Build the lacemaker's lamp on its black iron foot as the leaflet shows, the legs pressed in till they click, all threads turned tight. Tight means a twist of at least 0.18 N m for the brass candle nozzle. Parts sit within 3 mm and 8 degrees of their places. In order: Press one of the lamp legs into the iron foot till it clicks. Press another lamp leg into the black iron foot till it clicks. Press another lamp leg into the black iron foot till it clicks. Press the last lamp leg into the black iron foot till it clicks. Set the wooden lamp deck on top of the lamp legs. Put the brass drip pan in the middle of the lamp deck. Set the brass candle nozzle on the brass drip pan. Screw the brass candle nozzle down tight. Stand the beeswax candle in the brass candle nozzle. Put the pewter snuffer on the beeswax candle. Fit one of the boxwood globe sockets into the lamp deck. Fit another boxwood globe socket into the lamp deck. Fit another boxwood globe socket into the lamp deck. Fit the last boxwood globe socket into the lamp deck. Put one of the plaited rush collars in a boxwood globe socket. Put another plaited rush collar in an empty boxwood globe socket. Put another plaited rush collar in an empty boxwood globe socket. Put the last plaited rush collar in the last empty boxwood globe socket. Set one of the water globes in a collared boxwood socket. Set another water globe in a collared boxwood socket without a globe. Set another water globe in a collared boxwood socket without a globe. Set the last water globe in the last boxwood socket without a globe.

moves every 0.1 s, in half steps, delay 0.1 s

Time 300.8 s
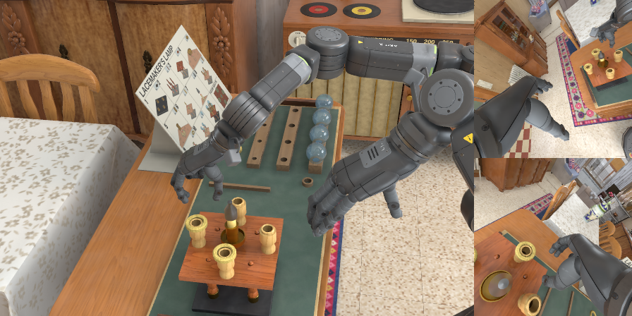C538 R467694470499600500401499511050t515514625i524579625m507579625r490540566l479540560e540644532 L532638391500600500600500505096t515512623i521394624m504394625r487393622l472396602e586631331

R518540617501524499500
R518534615500526500500
R520542619499526499500
R518540617499524499500
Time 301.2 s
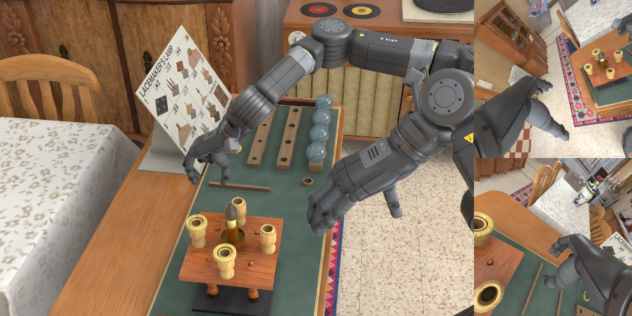C538 R470702493500600500404500528050t515514625i524579625m507579625r490540566l479540560e545648548 L532639390500600500600500505096t515512623i521394624m504394625r487393622l472396602e586631331

R518538617501524499500
R517540616501524499500
R517540616500526500500e538512555
R518538615500526500500
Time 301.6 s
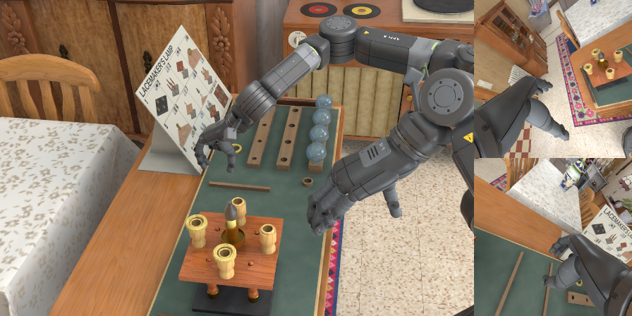C538 R473710516500600500410500543050t515514625i524579625m507579625r490540566l479540560e552652560 L532639391500600500600500505096t515512623i521394624m504394625r487393622l472396602e586631331

R520538616500526500500
R520540616500524500500
R518538617501524501500
R517536616501524501500e537512537
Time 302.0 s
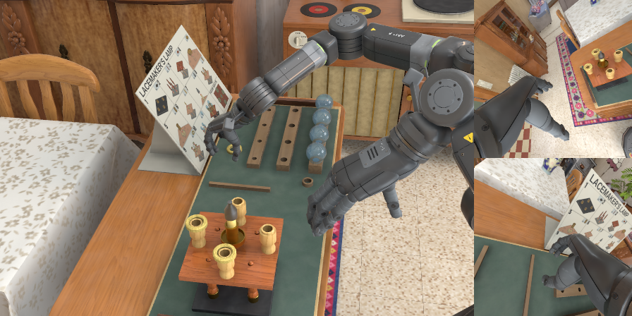C538 R476718538500600500418500558050t515514625i524579625m507579625r490540566l479540560e561655570 L532639391500600500600500505096t515512623i521394624m504394625r487393622l472396602e586631331

R517538616500526500500e535510533
R518538615500526500500e530510527
R517538610500524500500
R517542602501522499500
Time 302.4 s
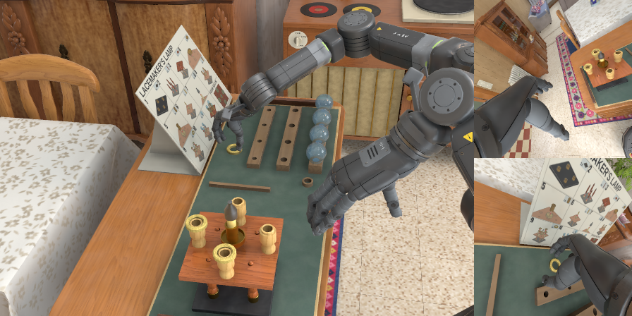C538 R479726561500600500429500571050t515514625i524579625m507579625r490540566l479540560e567657575 L532639391500600500600500505096t515512623i521394624m504394625r487393622l472396602e586631331

R513542578501518499500
R508542542
R504534516
hold
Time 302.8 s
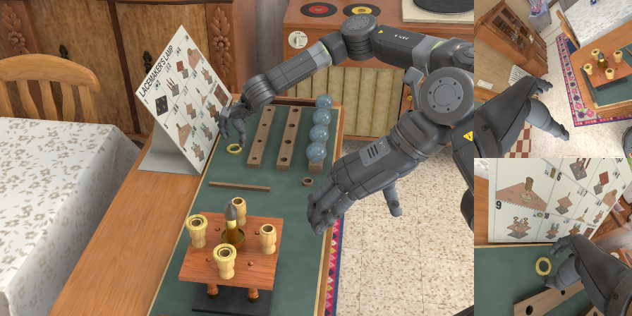C538 R481735572501600500435501576050t515514625i524579625m507579625r490540566l479540560e569661576 L532639391500600500600500505096t515512623i521394624m504394625r487393622l472396602e586631331

R501502499
hold
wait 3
R501496496
R500496494
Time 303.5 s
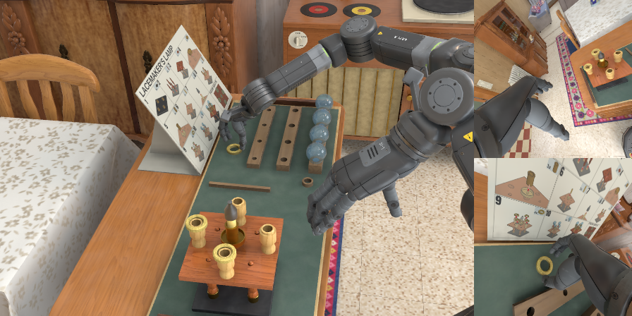C538 R481735572501600500435500576050t515514625i524579625m507579625r490540566l479540560e568661576 L532639391500600500600500505096t515512623i521394624m504394625r487393622l472396602e586631331

hold
R501498499
hold
hold
R501508499500500503500
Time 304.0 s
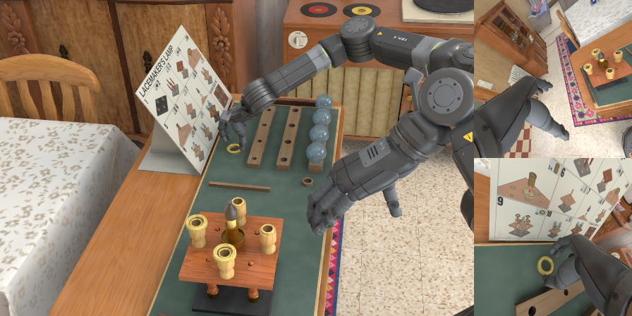C538 R481735571501600500435500576050t515514625i524579625m507579625r490540566l479540560e568661576 L532639391500600500600500505096t515512623i521394624m504394625r487393622l472396602e586631331

R500518500
R500524500
R501520501
R503512500
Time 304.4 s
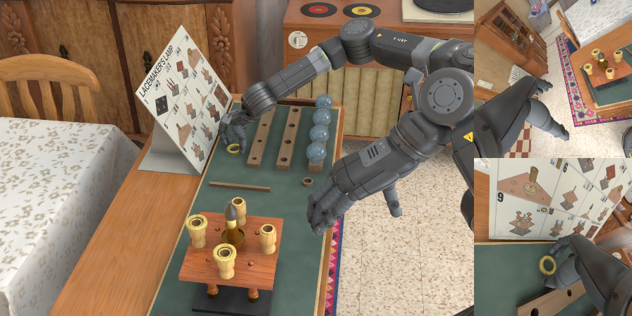C538 R480739571500600500435500576050t515514625i524579625m507579625r490540566l479540560e568663575 L532639391500600500600500505096t515512623i521394624m504394625r487393622l472396602e586631331

hold
hold
R503502500500502500500t501501500
Rm499500500
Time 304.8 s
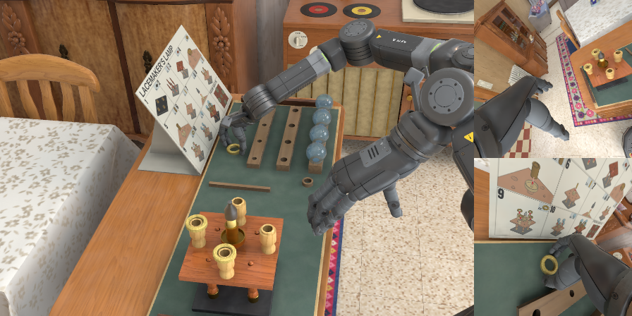C538 R480740571500600500435500576050t515514625i524579625m507579625r490540566l479540560e568663575 L532639391500600500600500505096t515512623i521394624m504394625r487393622l472396602e586631331

hold
R503500500
R501498501
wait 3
Rt500505500i500495500m501495500
hold
Rt500505500i500495500m500495500
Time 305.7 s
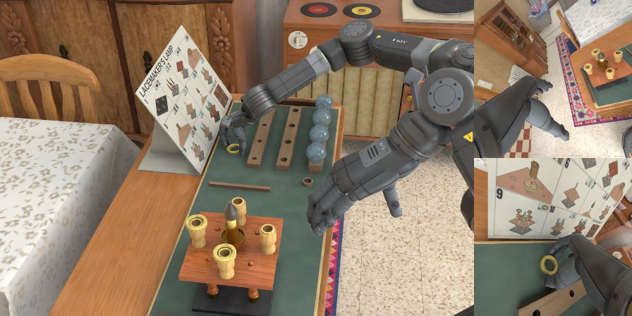C538 R480740571500600500436500576047t515515625i524577626m506577625r490540566l479540560e568663575 L532639391500600500600500505096t515512623i521394624m504394625r487393622l472396602e586631331

R501498499t500505500i500494500m500495500
Rt500505500i500494500m500495500
Rt500500499i500494500m500495500
Rt500504499i499498499m500499499
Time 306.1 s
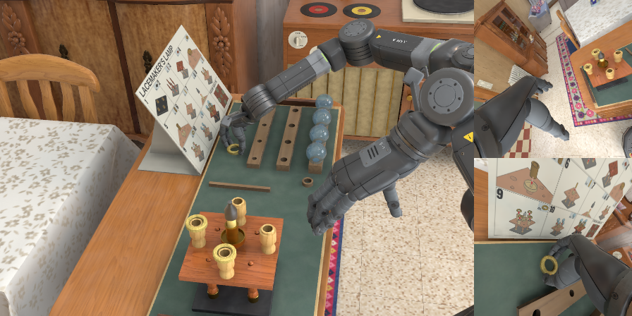C538 R480740571500600500436500576039t515517625i524572626m507572625r490540566l479540560e568663575 L532639391500600500600500505096t515512623i521394624m504394625r487393622l472396602e586631331

Rt501509499i499497499m500498499r500500498l500500498
Rt501512499r500500497
Rt501510499l501500497
Ri500496499m500497499r500500497
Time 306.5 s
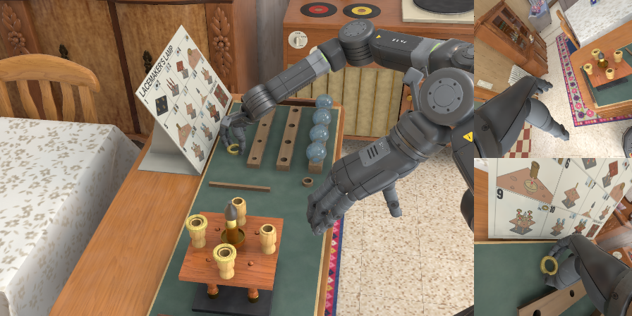C538 R480740571500600500436500576038t515518624i524572625m506572625r490540564l478540558e568663575 L532639391500600500600500505096t515512623i521394624m504394625r487393622l472396602e586631331

Rm500496499r500500497l501501498
Rl500500498
Rr500500497l500500498
hold
R503496500r500501497l500501498
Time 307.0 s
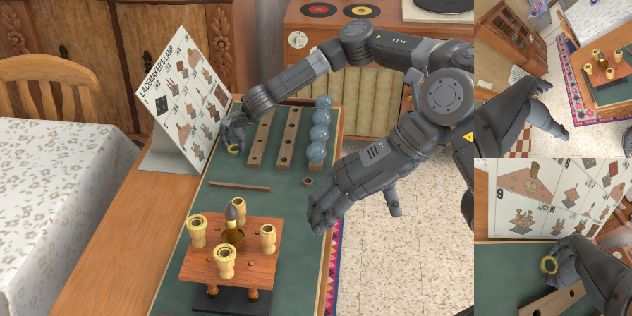C538 R480740571500600500436500576038t515518624i524571625m507572625r491540559l479540554e568663575 L532639391500600500600500505096t515512623i521394624m504394625r487393622l472396602e586631331

R501488499
R501480499
Rr499501499l500501498
R503490497
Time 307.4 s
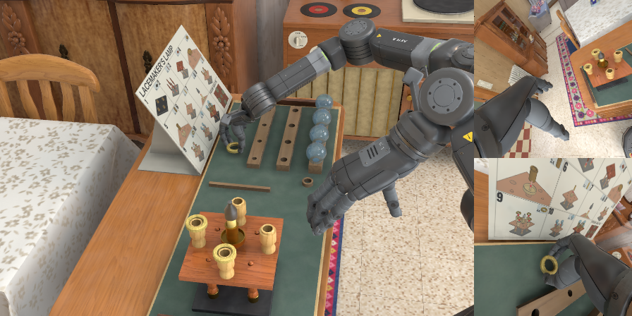C538 R480738571500600500436500577038t515518624i524571625m507572625r490541558l479541553e568662576 L532639391500600500600500505096t515512623i521394624m504394625r487393622l472396602e586631331

hold
R501496499
hold
R501488499e497488500
R503470494
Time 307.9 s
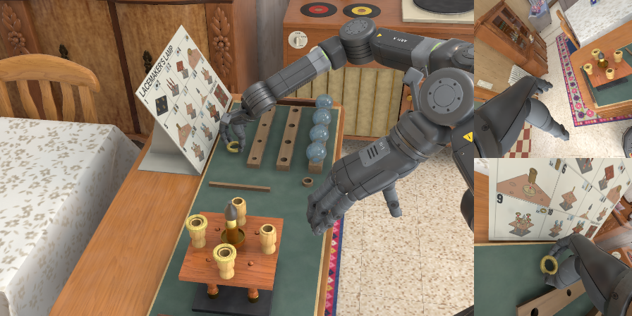C538 R480737571500600500436500577038t515518624i524571625m507572625r490542557l478542551e568662576 L532639391500600500600500505096t515512623i521394624m504394625r487393622l472396602e586631331

R506454472500492500500
R511450441500482500500
R516450411500474500500
R517450398500470500500
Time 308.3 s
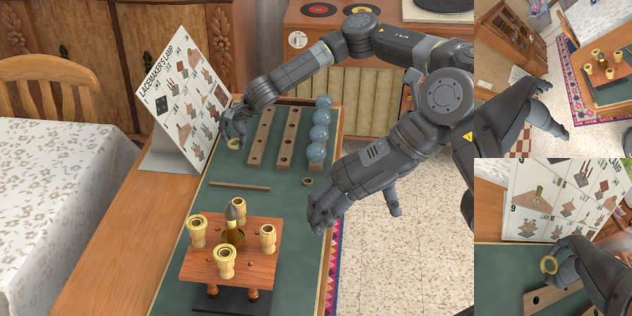C538 R482728561499600500428500570038t515518624i524571625m507572625r490542557l478542551e569658577 L532639391500600500600500505096t515512623i521394624m504394625r487393622l472396602e586631331

R517452393500468500500e494482497
R519452391500468500500e492482494
R519454391499468499500e487482490
R519452391499468499500e480482486
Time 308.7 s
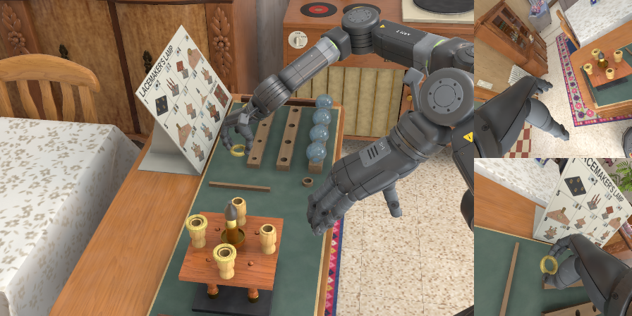C538 R485719540499600500415499553038t515518624i524571625m507572625r490542557l478542551e568655576 L532638391500600500600500505096t515512623i521394624m504394625r487393622l472396602e586631331

R517454393499468499500e477480480
R520454393500468500500e473484479
R519446391499468501500e473478473
R521458394501468499500e468484470
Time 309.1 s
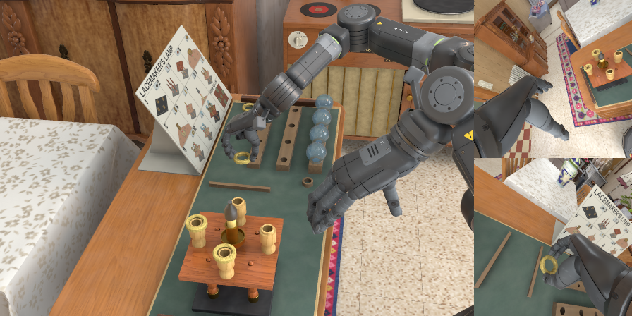C538 R489711519499600500406499533038t515518624i524571625m507572625r490542557l478542551e563652572 L532639391500600500600500505096t515512623i521394624m504394625r487393622l472396602e586632331

R517448393499470499500e465478465
R519458394499470499500e465484462
R517450393499468501500e466480460
R519452391500468500500e462476450
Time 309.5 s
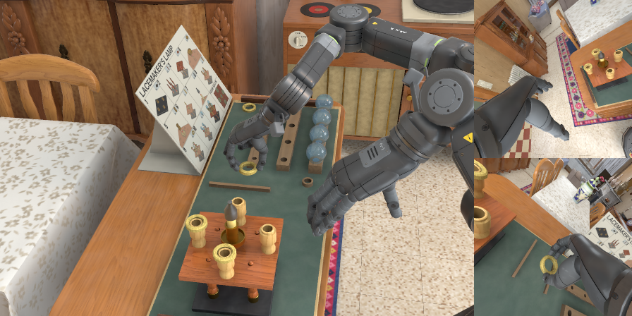C538 R492701498500600500401500513038t515518624i524571625m507572625r490542557l478542551e556647565 L532638391500600500600500505096t515512623i521394624m504394625r487393622l472396602e586631331

R520454393500468500500e463478449
R520452393499468499500e465474445
R519452394500468500500
R519452394500470500500
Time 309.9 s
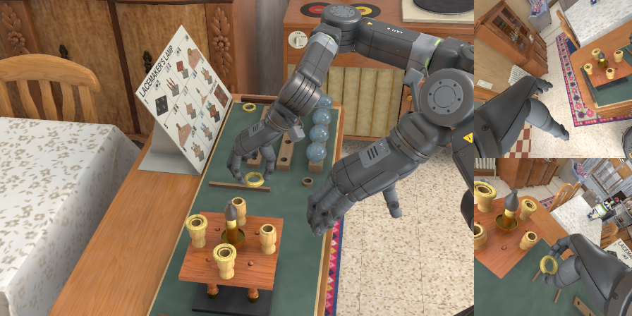C538 R495693477500600500400500491038t515518624i524571625m507572625r490542557l478542551e549642554 L532639390500600500600500505096t515512623i521394624m504394625r487393622l472396602e586631331

R519452394499468501500
R519452394497468500500e473474433
R519458400497466500500
R519466402500464500500
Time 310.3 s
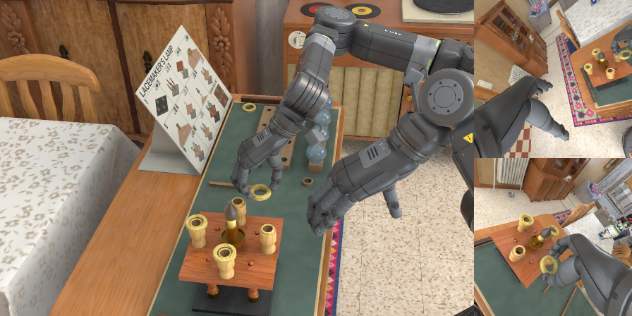C538 R499684456500600500405500470038t515518624i524571625m507572625r490542557l478542551e543638541 L532639390500600500600500505096t515512623i521394624m504394625r487393622l472396602e586631331

R516490419500472500500
R511524438499484501500
R509548466
R504552487
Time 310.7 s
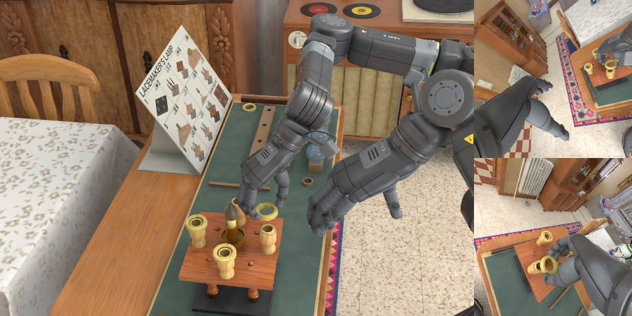C538 R501687443500600500410500457038t515518624i524571625m507572625r490542557l478542551e540640532 L532639390500600500600500505096t515512623i521394624m504394625r487393622l472396602e586631331

R503534500
R503518503
hold
hold
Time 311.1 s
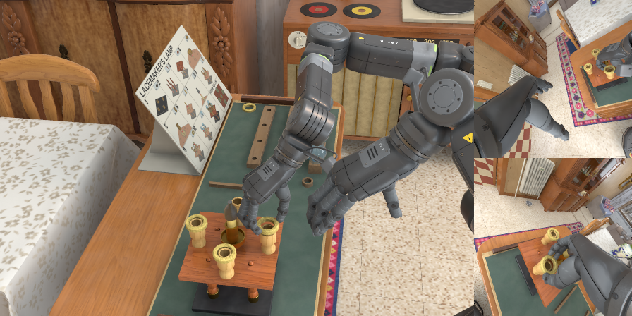C538 R501692442500600500410500457038t515518624i524571625m507572625r490542557l478542551e540643531 L532639390500600500600500505096t515512623i521394624m504394625r487393622l472396602e586631331

hold
hold
hold
R503498506
R503498508
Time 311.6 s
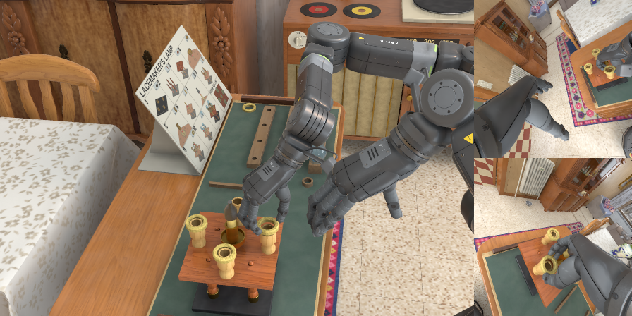C538 R501692442500600500410500457038t515518624i524571625m507572625r490542557l478542551e540643531 L532639390500600500600500505096t515512623i521394624m504394625r487393622l472396602e586631331

Rt502509499r500501499
hold
hold
R501500501
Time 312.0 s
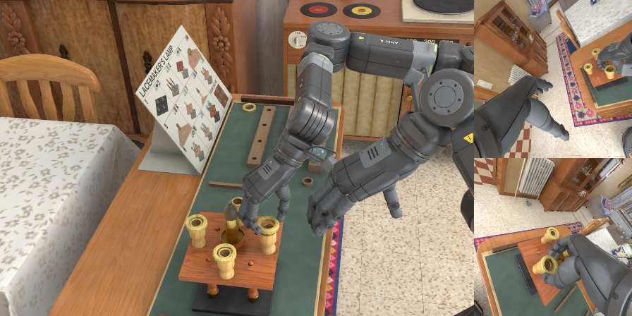C538 R501692443500600500410500457038t516519625i524572625m507572625r490542556l478542551e540643532 L532639390500600500600500505096t515512623i521394624m504394625r487393622l472396602e586631331

R501502501
hold
R503500503
hold
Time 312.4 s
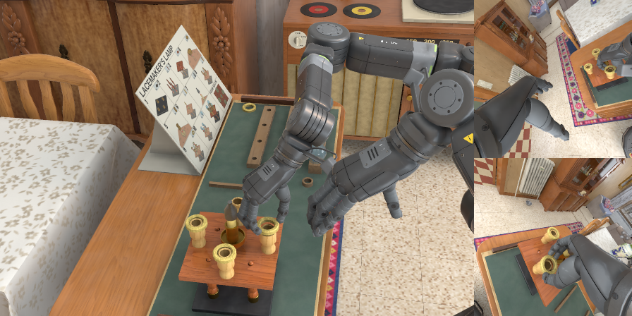C538 R501693443500600500410500457038t516519625i524572625m507572625r490542556l478542551e540643532 L532639390500600500600500505096t515512623i521394624m504394625r487393622l472396602e586631331

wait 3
R501500501
R501502501t500509499
R503506503e500498500
R503506503e500498500
R501506504e500500500
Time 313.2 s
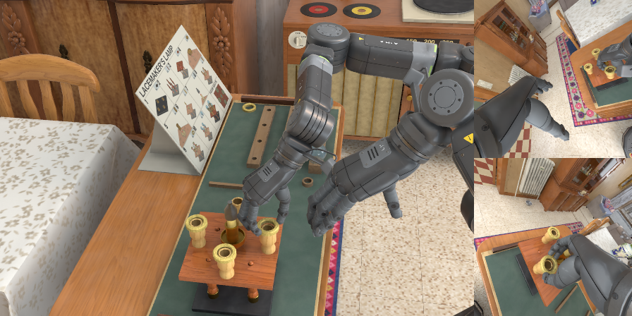C538 R501694443500600500409500457038t516519625i524572625m507572625r490542556l478542551e540643532 L532639390500600500600500505096t515512623i521394624m504394625r487393622l472396602e586631331

hold
hold
hold
hold
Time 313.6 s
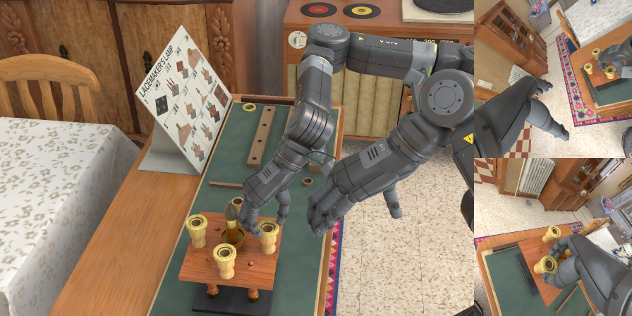C538 R501695443500600500410500457038t516519625i524572625m507572625r490542556l478542551e540644532 L532639390500600500600500505096t515512623i521394624m504394625r487393622l472396602e586631331

Rt500506499i499497500m500497499
Rt500502500i500499500m500499500
Rt500499500i500501500m500501500
Rt500499500i500501500
Rt500498500i500502500m500502500
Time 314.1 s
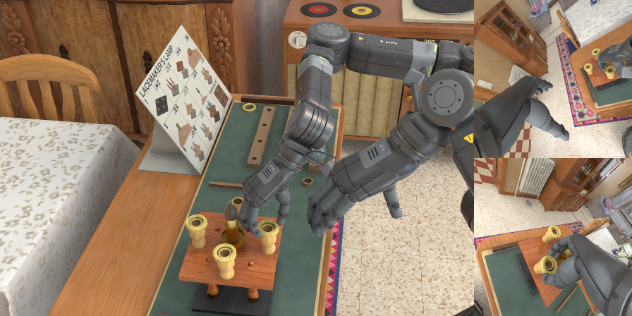C538 R501695443500600500410500457040t516517625i524573625m507573625r490542556l478542551e540644532 L532639390500600500600500505096t515512623i521394624m504394625r487393622l472396602e586631331

Rt500498500i500503500m500503500
Rt500495500i500506500m500506500r500499501l500499501
Rt500497500r500499504l500498504
Rt500499500l500499503
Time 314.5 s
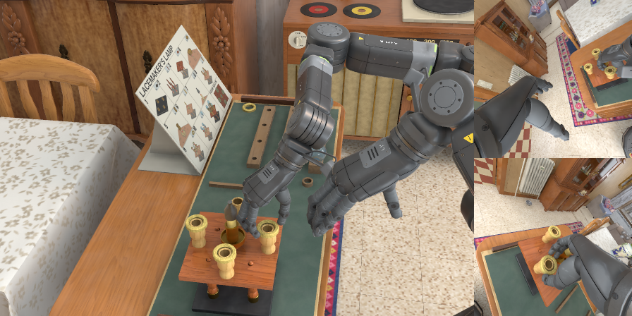C538 R501695443500600500410500457048t515514625i524577626m507577625r490542557l478541552e540644532 L532639390500600500600500505096t515512623i521394624m504394625r487393622l472396602e586631331

Rr500499507l501499505
Rl501499504
Rr500499505l501499504
R501494501i499500500r500500502
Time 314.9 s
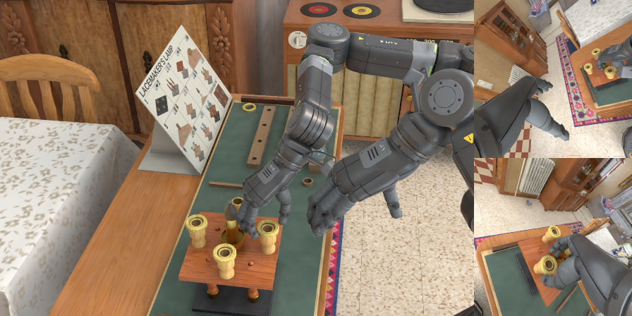C538 R501695443500600500410500457050t515514625i524579625m507579625r490540564l479539558e540644532 L532639390500600500600500505096t515512623i521394624m504394625r487393622l472396602e586631331

R501478501
R503456503r500500501l500500501
R503430514
R501418533500502500500
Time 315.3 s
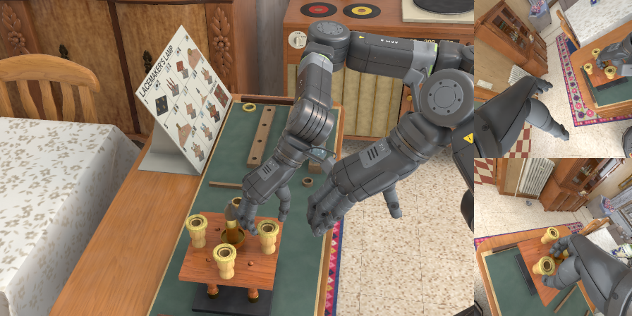C538 R501690443500600499410500457050t515514625i523579625m507579625r490540566l479539559e540640533 L532639390500600500600500505096t515512623i521394624m504394625r487393622l472396602e586631331

R498444569500508500500e521474552
R498484600500516500500e528492574
R497516619500518500500e535510589
R497526622500518500500e539518588
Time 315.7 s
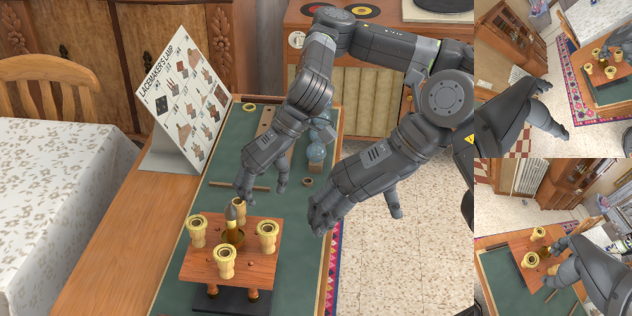C538 R500681457499600500407499464050t515514625i523579625m507579625r490540566l479539560e546638546 L532639390500600500600500505096t515512623i521394624m504394625r487393622l472396602e586631331

R497532619501516499500e545520588
R497532619501518499500e549520584
R497532616501516499500
R497532616500516500500
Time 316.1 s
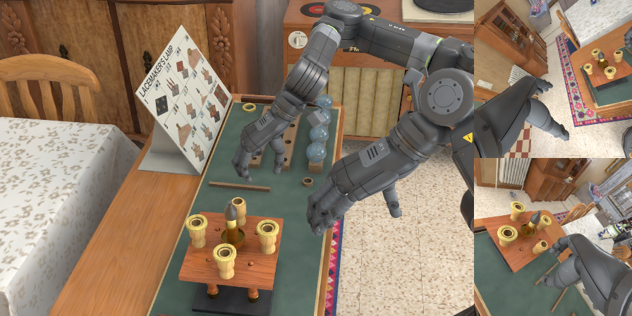C538 R499688480500600500403500475050t515514625i523579625m507579625r490540566l479539560e555642562 L532639391500600500600500505096t515512623i521394624m504394625r487393622l472396602e586631331

R498532617500516500500
R497532619500518500500
R497532619500518500500e565518560
R497532616500516500500e564514550
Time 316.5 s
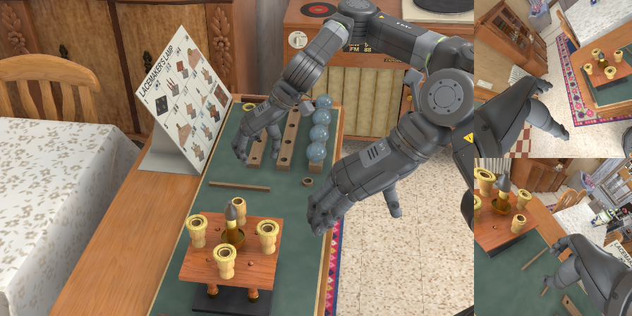C538 R498694503500600499401500486050t515514625i523579625m507579625r490540566l479539560e567647575 L532639391500600500600500505096t515512623i521394624m504394625r487393622l472396602e586631331

R497530616500516500500e564514547
R497534616501516499500e562518540
R495528617500518500500e561514535
R497532616500518500500e555512530
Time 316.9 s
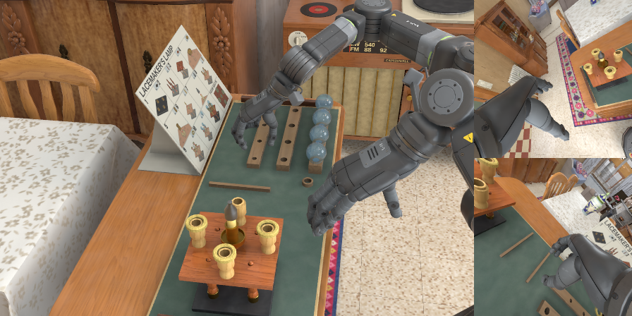C538 R497701526500600500400500497050t515514625i523579625m507579625r490540566l479539560e579650584 L532639391500600500600500505096t515512623i521394624m504394625r487393622l472396602e586631331

R497530616501516501500
R496532615501516501500
R497532616500516500500
R496532615500518500500
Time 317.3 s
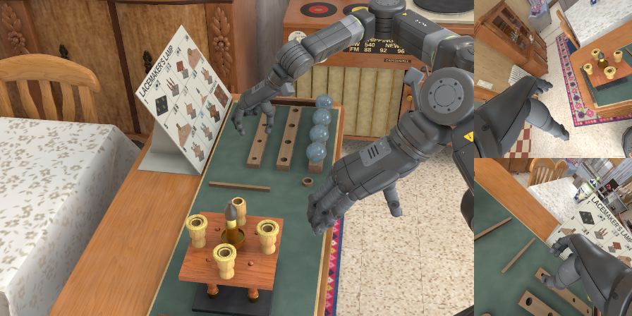C538 R496707549500600500400500508050t515514625i523579625m507579625r490540566l479539560e589653588 L532638391500600500600500505096t515512623i521394624m504394625r487393622l472396602e586631331

R496530615501518501500
R496530615503516500500
R496530615500516500500
R497530616500516500500
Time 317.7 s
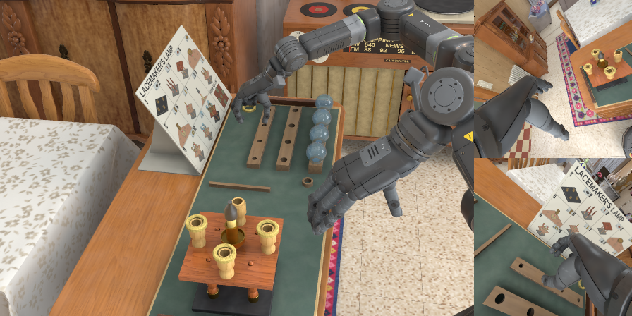C538 R495714571500600500402500519050t515514625i523579625m507579625r490540566l479539560e594654590 L532638391500600500600500505096t515512623i521394624m504394625r487393622l472396602e586631331

R496532615500518500500
R496530615501518501500e494500500
R496532615501518501500
R496528615501516501500
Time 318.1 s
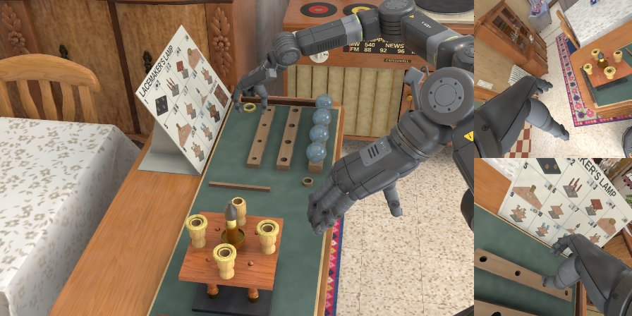C538 R494721594500600499405501531050t515514625i523579625m507579625r490540566l479539560e593655590 L532638391500600500600500505096t515512623i521394624m504394625r487393622l472396602e586631331

R497530613503516500500
R496530612503516500500
R497534605501516501500
R496536589501514501500
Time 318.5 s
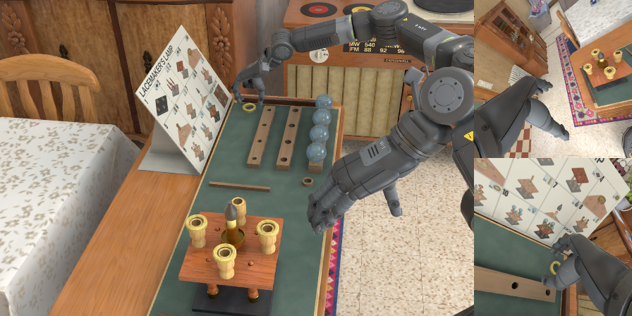C538 R493727617500600500409501541050t515514625i523579625m507579625r490540566l479539560e587658587 L532638391500600500600500505096t515512623i521394624m504394625r487393622l472396602e586631331

R497538557
R499538527
R500524506500502500500
R501508499
